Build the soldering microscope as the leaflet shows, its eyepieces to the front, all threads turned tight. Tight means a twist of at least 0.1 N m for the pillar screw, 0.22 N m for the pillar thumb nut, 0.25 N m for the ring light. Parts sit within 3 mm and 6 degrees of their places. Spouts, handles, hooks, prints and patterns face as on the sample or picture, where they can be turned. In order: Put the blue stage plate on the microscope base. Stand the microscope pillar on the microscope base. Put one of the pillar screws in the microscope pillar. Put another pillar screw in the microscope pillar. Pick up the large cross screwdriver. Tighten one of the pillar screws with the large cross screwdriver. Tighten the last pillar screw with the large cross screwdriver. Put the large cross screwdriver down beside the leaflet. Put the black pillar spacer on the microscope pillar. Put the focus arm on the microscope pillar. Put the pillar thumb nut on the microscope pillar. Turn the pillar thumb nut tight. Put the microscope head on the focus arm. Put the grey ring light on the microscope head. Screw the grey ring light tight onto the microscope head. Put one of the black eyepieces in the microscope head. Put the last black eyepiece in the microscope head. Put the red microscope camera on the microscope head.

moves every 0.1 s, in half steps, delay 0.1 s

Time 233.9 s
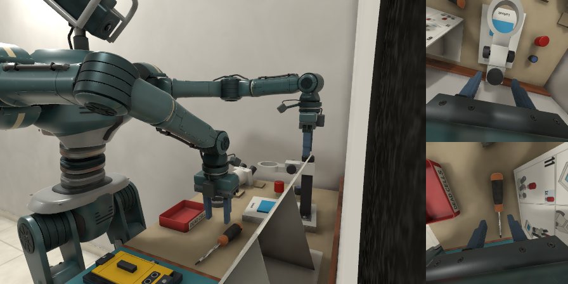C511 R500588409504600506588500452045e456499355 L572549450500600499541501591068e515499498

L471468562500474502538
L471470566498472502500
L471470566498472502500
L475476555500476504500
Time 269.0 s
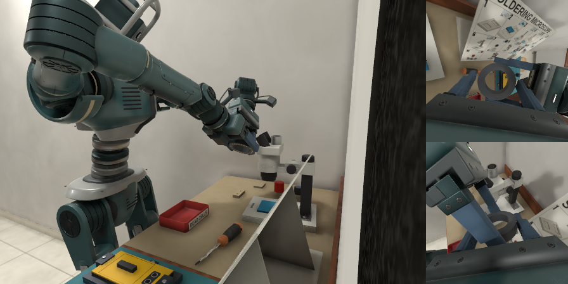C511 R520542427554565553575491434073e448483341 L518539425490576436443443441086e511532526

hold
R489498476 L504482517
R477494455 L506462533
R468474448e439476473 L507446543
R465458452e434468476 L507442545
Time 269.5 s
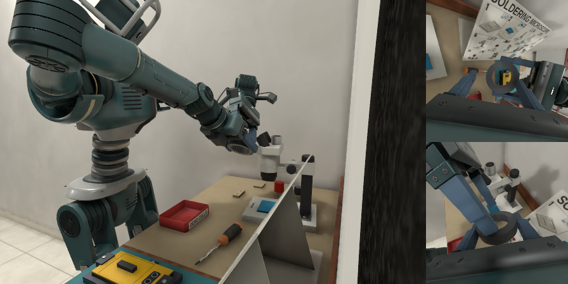C511 R518542423555565553575490434073e443482338 L519535429490576436443443441086e511530529

R469458460500498500500e438476479 L506438535
R476470469 L502438516
R486484480 L500440500
R495494493 L499450494
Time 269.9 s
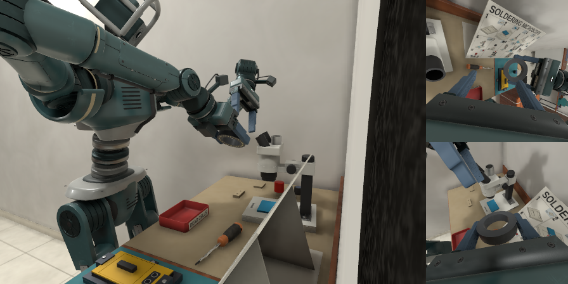C511 R511534414555565553575491435073e431478333 L520522436490576436443443441086e513524532

L500470496
L500490498
hold
hold
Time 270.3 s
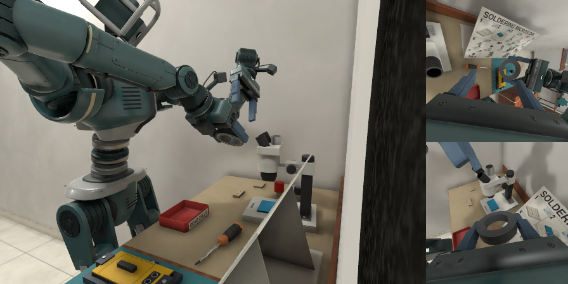C511 R511533413554565553575491435073e429478333 L520515435490576436443443441086e515520529

hold
B495505501
B488513503
B481521504
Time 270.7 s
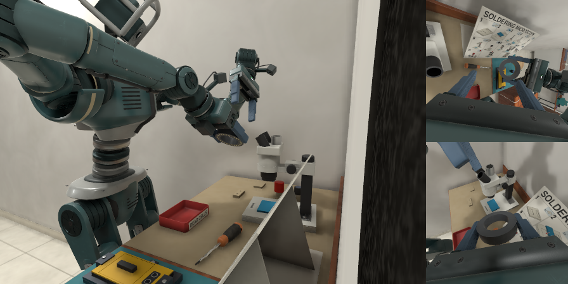C511 R510533414554565554575491435073e429478333 L520516436490576436443443441086e515520530

B478525505
B479524505
B484518504
B492509501
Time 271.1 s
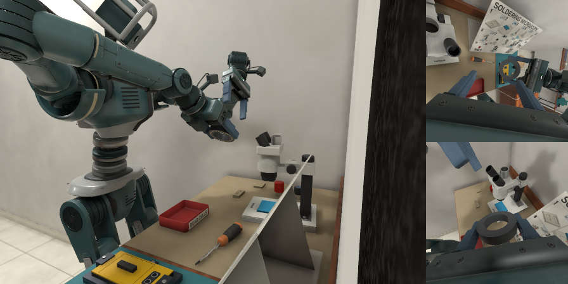C511 R505533429554565554576490436073e426478346 L514515451491576436444443440086e509520543

hold
hold
hold
hold
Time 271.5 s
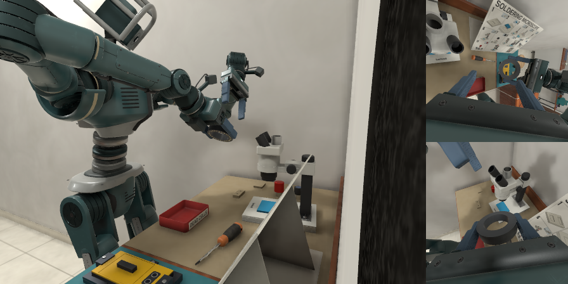C511 R505533429553565554576491436073e425478348 L514516452491576436444443440086e508520546

hold
hold
hold
R512514471502502498500 L527494506512496500523
R524530443503504496500 L555490511526492502500
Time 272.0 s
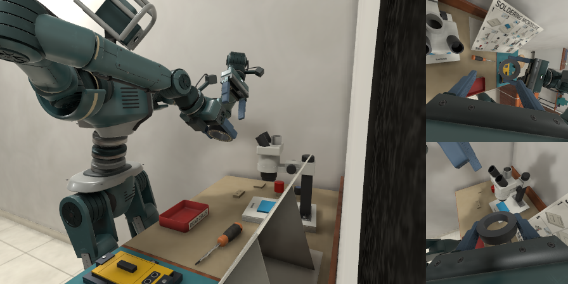C511 R505533430553565554576491436073e425478348 L514515452491576436444443440086e508520546

R533544420505506497500 L571492514534490503500
R538548412505506497500 L573498514534490501500
R538548410505506495500 L570508518534488499500e512448469
R538552412503508492500 L564518517534488499500e509444475
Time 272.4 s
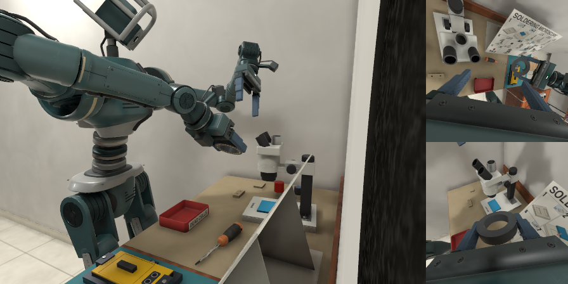C511 R511541415557562554573491433073e420486345 L527514455493588453449457426109e512510539

R533562432508512489500 L552536515534488499500e507450477
R526568457510516485500 L543548514533488496500e505460480
R511550491510516487500 L529544512525490495500e502478486
R499528522507512491500 L515532508517494496500
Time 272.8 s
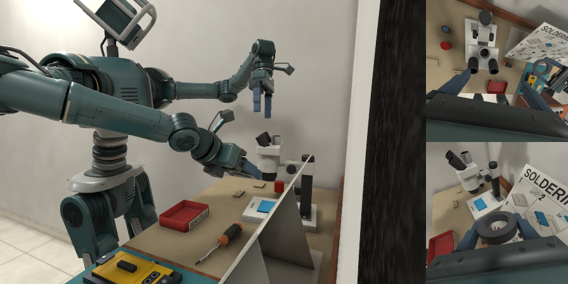C511 R518555400566555552567489426073e417498344 L539521458497597477455478413109e513499534

R492516541505508493500 L509528507512496498500
R490516541505506495500 L509530505512494500500
R491514539507506495500e556448522 L512528504514494500500
R484520556509510491500e557478524 L513532506516494498500
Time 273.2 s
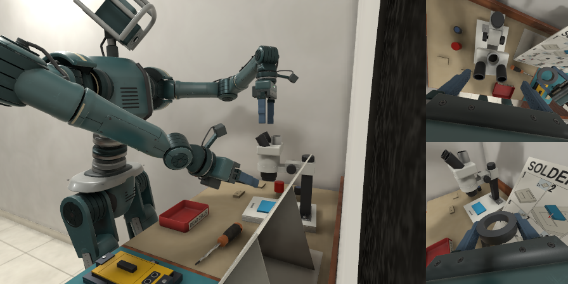C511 R517559406572548549561489421073e425492346 L542528459499599488459489409109e513499531

R475528581512514487500e559518524 L515538506519494496500
R471532597512518485500e556558522 L511530506514496498500
R473530597514518486500e543596524 L506514503
R481530596514518484500e534620529
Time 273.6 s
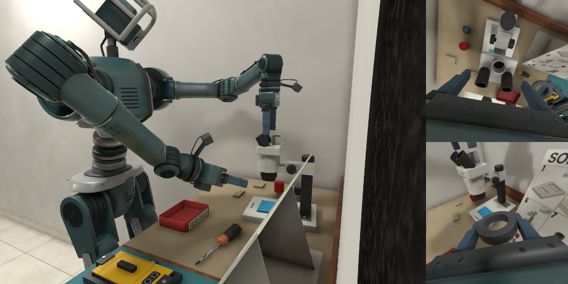C511 R513565422581538545552491415073e437494351 L545535460501600500463500407109e513499527

R493534598514518484500e538632548
R521540586514518484500e546616565
R548546575516516484500e550600579
R569550560514514486500e547582585
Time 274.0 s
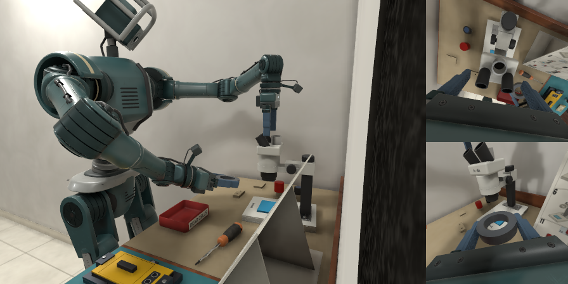C511 R512573442590524537540494408073e446520361 L545535460501600500463500407109e513499526

R582548550512512487500e541568586
R585534540509510491500e536544578
R583518531507506495500e532522563
R577504527e531506551
